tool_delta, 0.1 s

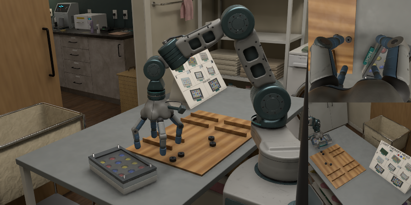R -12 538 1172, -1 100 0, -98 -1 -20, 121, tips 0 -69 158, 71 0 158, 0 71 158, -71 0 158. Base. Camera 634, -2 32 95, 100 5 0

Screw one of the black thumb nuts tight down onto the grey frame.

R493461503501500514480t500511500i489500500m500489500r511500500 B500500500
